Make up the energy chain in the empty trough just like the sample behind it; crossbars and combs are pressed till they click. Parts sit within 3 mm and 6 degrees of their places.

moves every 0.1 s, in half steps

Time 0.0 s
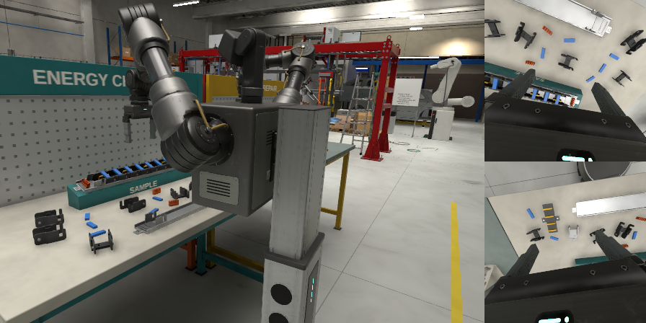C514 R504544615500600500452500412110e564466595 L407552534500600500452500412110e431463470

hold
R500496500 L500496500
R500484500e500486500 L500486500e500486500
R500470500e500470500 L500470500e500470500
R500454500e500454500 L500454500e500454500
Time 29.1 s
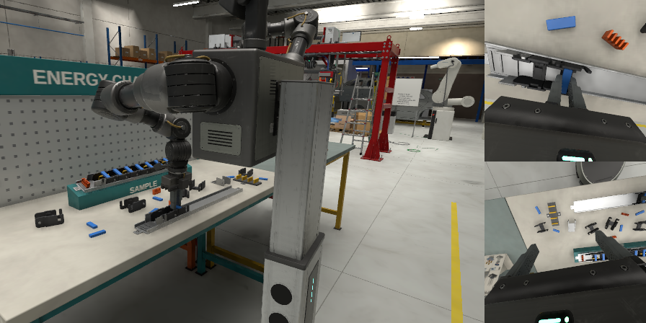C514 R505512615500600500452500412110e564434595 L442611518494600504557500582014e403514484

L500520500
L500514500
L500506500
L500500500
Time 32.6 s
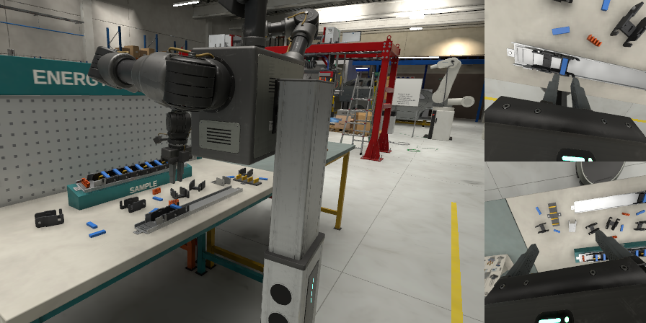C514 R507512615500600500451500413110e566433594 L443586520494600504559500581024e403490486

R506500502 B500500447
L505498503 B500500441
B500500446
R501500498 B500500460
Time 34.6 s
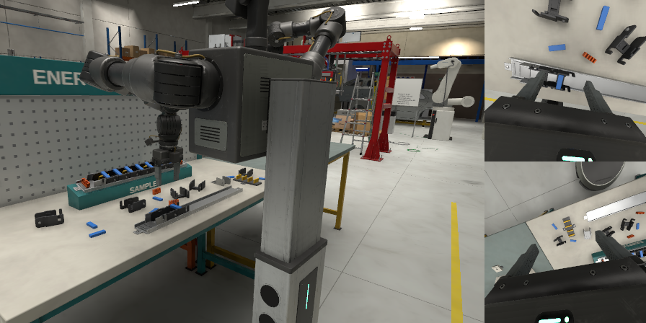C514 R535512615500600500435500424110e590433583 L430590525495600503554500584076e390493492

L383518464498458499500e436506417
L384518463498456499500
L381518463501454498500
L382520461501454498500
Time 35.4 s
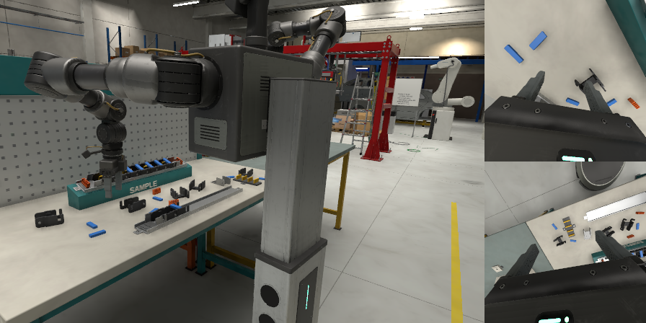C514 R535512615500600500435500424110e590433583 L388597511498600500501500600076e372498460

L383518464501454498500e485508448
L383518464501456498500
L383516464501458498500
L384520463501460498500
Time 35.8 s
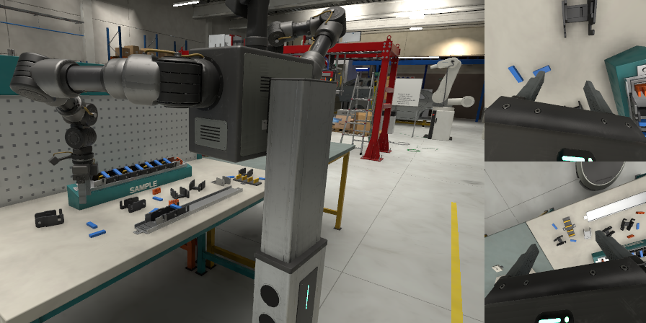C514 R535512615500600500435500424110e590433583 L363601503499600499468500595076e370500452

L386520466500462500500
L398520471500468500500
L414522474500474500500
L439524481502482501500
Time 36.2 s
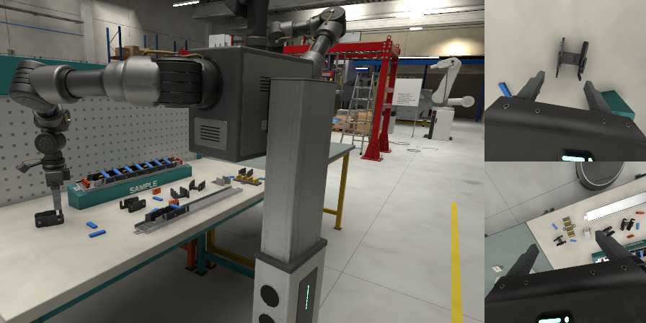C514 R535512615500600500435500424110e590433583 L344604497501600500448500585076e370505451

L461524487502488501500
L480516494
hold
hold
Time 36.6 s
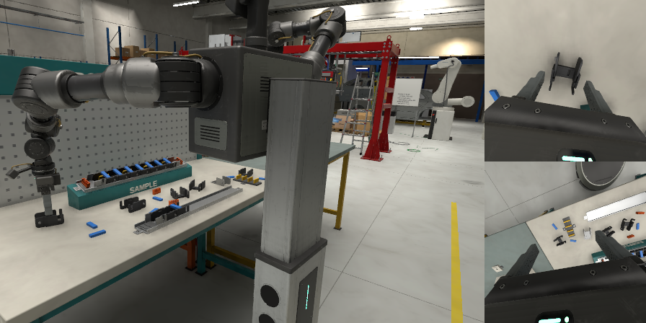C514 R535512615500600500435500424110e590433583 L338608495500600501444500583076e370508452

hold
hold
L502514501
L505530503
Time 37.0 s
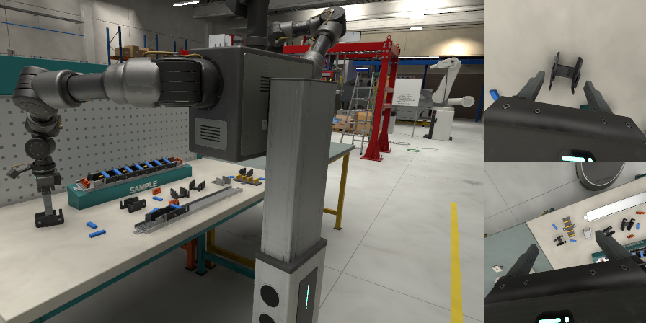C514 R535512615500600500435500424110e590433583 L338608496500600501444500583076e370508452

L505538503
L501530503
L500522500
L500514500
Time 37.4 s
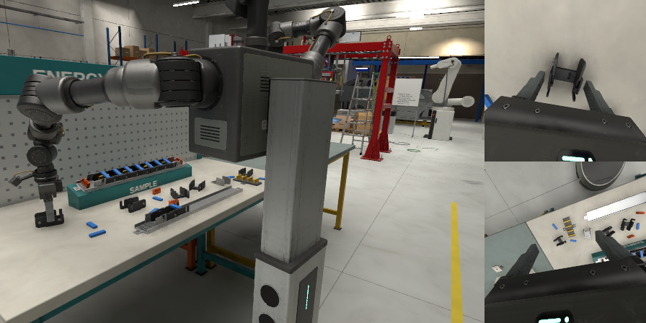C514 R535512615500600500435500424110e590433583 L339614496500600500444500583076e371512454

L501508498
hold
hold
L500500500500500500472
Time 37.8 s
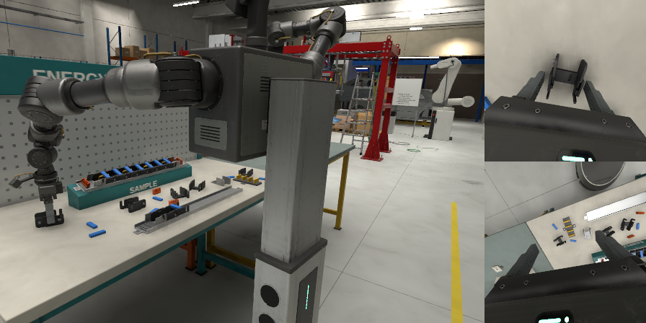C514 R535512615500600500435500424110e590433583 L339616496500600500444500583076e371513454

hold
hold
hold
hold
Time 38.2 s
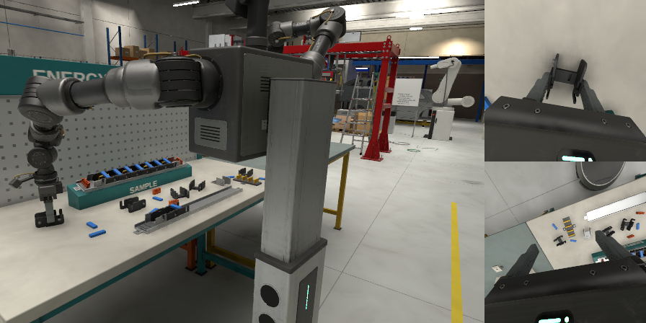C514 R535512615500600500435500424110e590433583 L339616496500600500444500583057e371513454

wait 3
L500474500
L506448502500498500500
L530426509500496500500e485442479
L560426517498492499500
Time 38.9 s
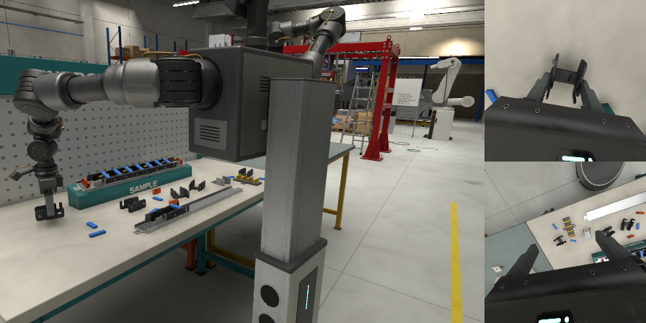C514 R535512615500600500435500424110e590433583 L341608497500600501443499582057e370508451

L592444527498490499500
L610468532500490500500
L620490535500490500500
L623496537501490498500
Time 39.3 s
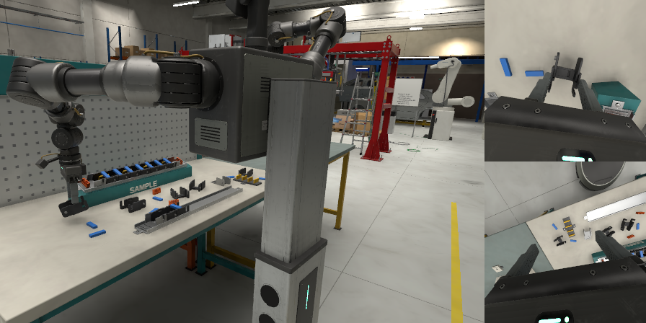C514 R535512615500600500435500424110e589433583 L360600502499600500437499578048e369502449

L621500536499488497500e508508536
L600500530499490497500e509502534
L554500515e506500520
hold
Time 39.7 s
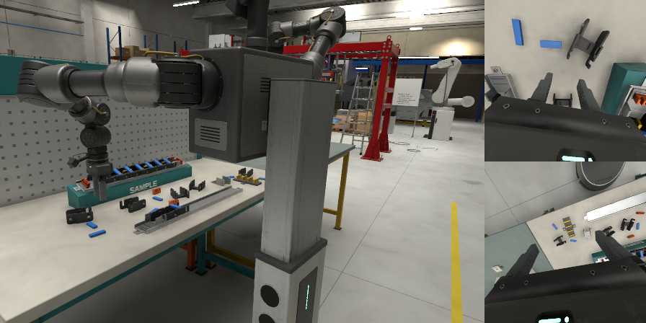C514 R535512615500600500435500424110e589433583 L378600508500600500433500574048e370503455

hold
hold
L484506495500504500528
L468512491500510500500
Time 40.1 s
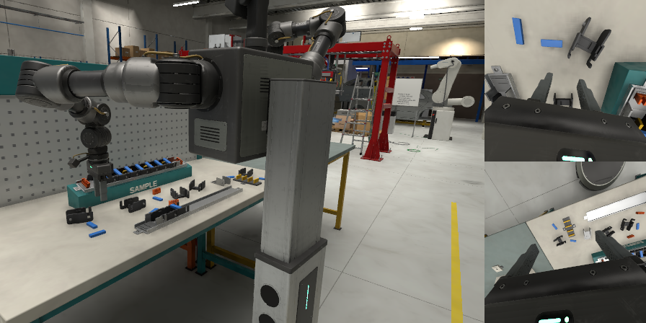C514 R535512615500600500435500424110e589433583 L377600508500600500433500574048e370503454

L449518487500516500500
L438522487500520500500
L436524486500520500500
L445524486500518500500
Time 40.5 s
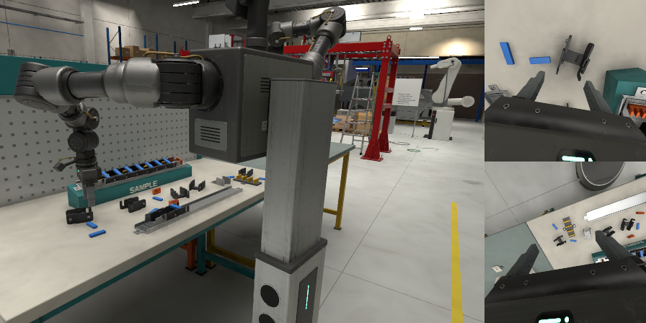C514 R535512615500600500435500424110e590433583 L367604505501600500442501582076e370505453

L461522490502514501500
L475520494501510503500
L488512497
hold
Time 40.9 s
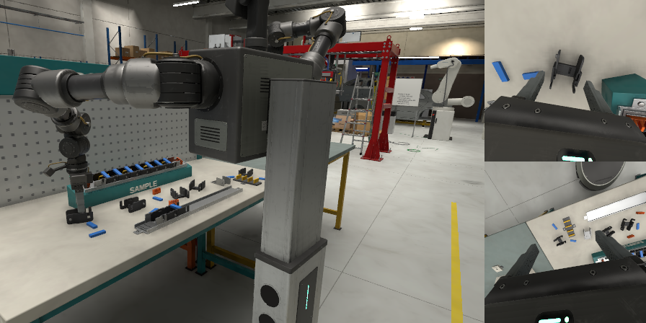C514 R535512615500600500435500424110e589433583 L361608504500600500449500586076e370507452

L498500499500500500500
hold
hold
L502506501
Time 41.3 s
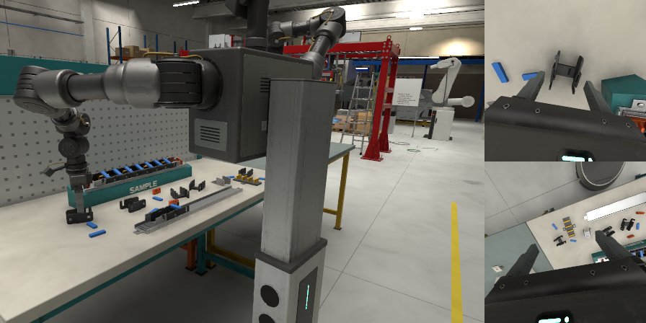C514 R535512615500600500435500424110e589433583 L361608504500600500449500586076e370507452

L502512501
L502520501
L500522500
L500524500
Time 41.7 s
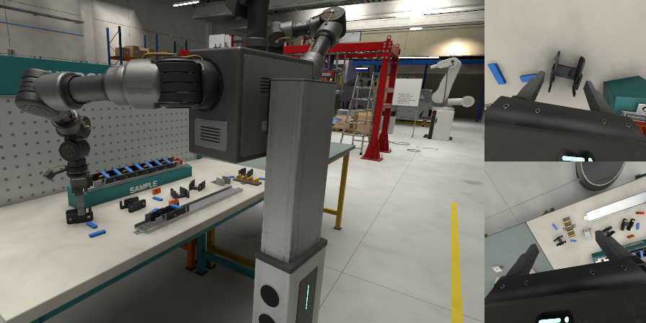C514 R535512615500600500435500424110e589433583 L361611504500600500449500586076e371509453

L500522500
L500518500
L500514500
L500510500
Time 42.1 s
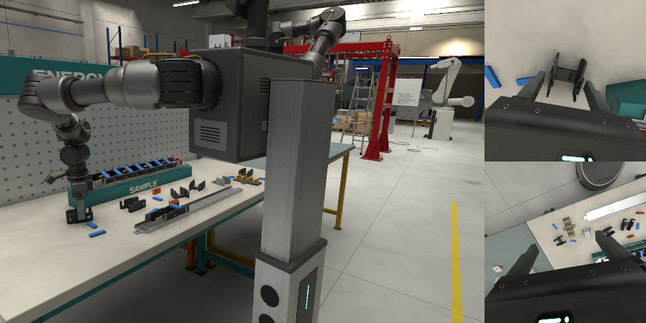C514 R535512615500600500435500424110e589433583 L361615504500600500449500586076e371512454

L501508498
hold
hold
L500500500500500500472
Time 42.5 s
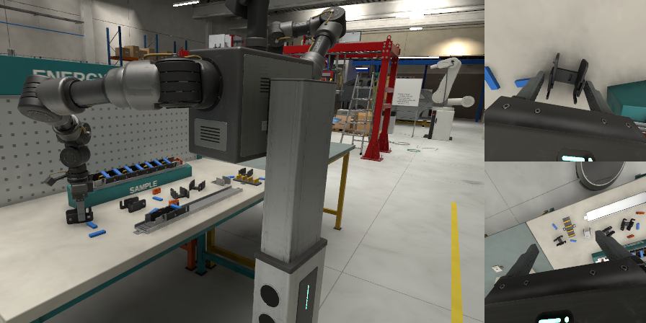C514 R535512615500600500435500424110e589433583 L361616504500600500449500586076e371512454

hold
hold
hold
hold
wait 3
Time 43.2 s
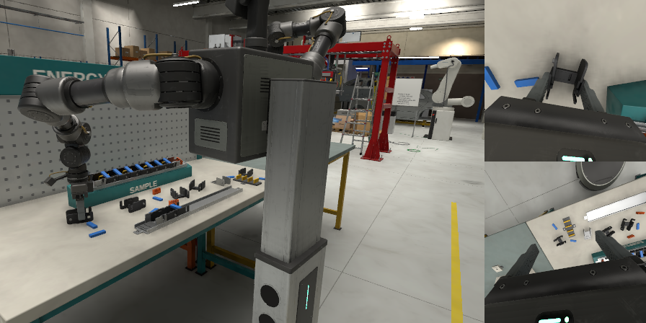C514 R535512615500600500435500424110e589433583 L361616504500600500449500586057e371512454

L500478500
L503454499
L520430506500496500500e493450489
L546426513500492500500e495450497
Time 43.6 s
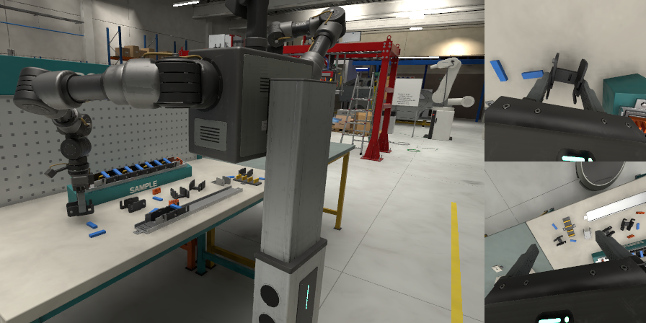C514 R535512615500600500435500424110e589433583 L363607504500600500447500585057e370508452

L576442522500488500500e500464512
L598464529500486500500
L612484533499486497500
L612494533499486497500
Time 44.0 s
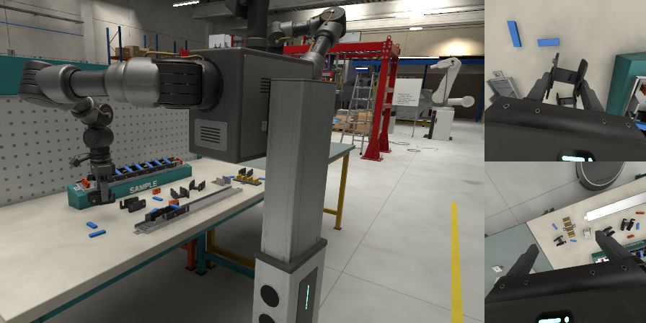C514 R535512615500600500435500424110e589433583 L381601510500600500440500580057e371503456

L613500531499484497500
L615500532500484500500
L616500533500484500500
L614500534500484500500e534508573
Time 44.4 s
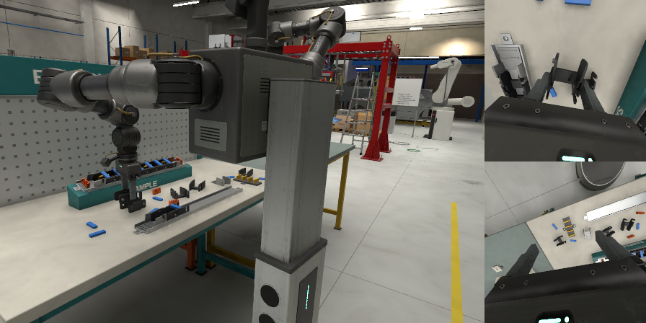C514 R535512615500600500435500424110e589433583 L403601517500600500432500573057e375507467

L615500532498482499500e542492583
L615500532500482500500e549488588
L613498531500484500500e552496582
L615498532501486498500e563496587
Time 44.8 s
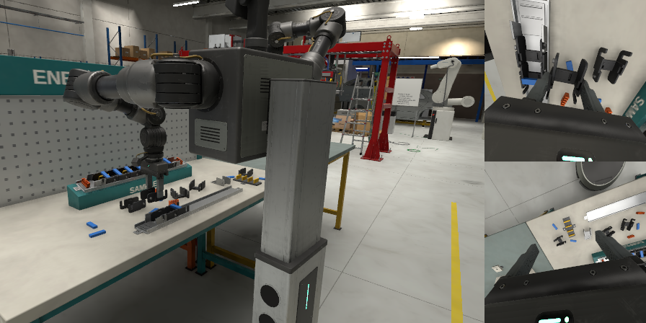C514 R535512615500600500435500424110e589433583 L424601523500600500424499565057e383506483

L612498533501486498500e569490586
L607502529500486500500e572496581
L596506525500488500500e566512565
L580510522498492499500e556520550
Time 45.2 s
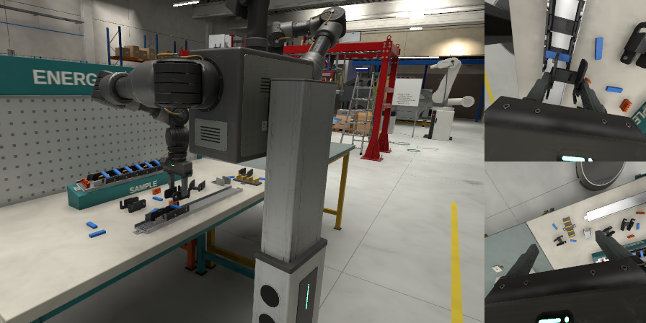C514 R535512615500600500435500424110e589433583 L444601529500600500419500558057e396506499

L556516516501494498500e541522533
L534522510e530516524
L515516502500498500500e516510512
Le505506503
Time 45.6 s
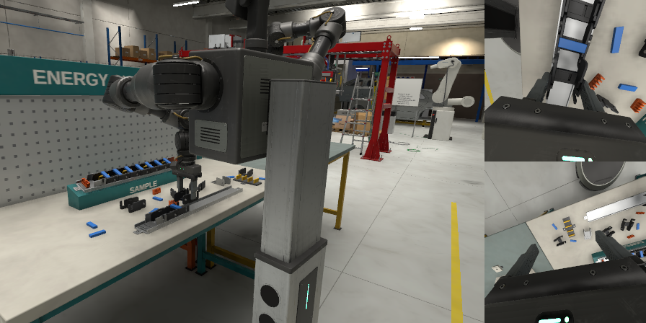C514 R535512615500600500435500424110e589434582 L450604531500600500417500556057e403509504

hold
hold
hold
L500506500
L502512501
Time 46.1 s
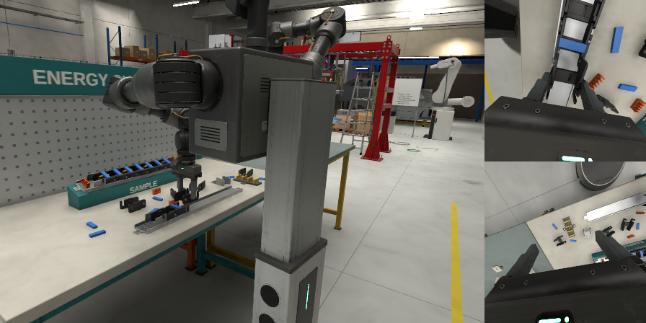C514 R535512615500600500435500424110e589433583 L450604531500600500417500556057e403510504

L503518499
L501522498
L501526498
L498528499
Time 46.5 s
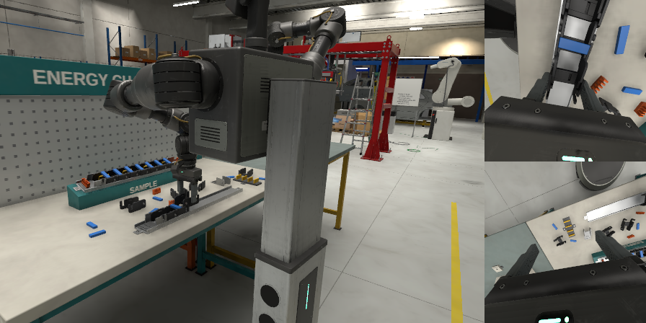C514 R535512615500600500435500424110e589433583 L450609531500600500417500556057e403513504

L500528500
L500526500
L500520500
L500514500
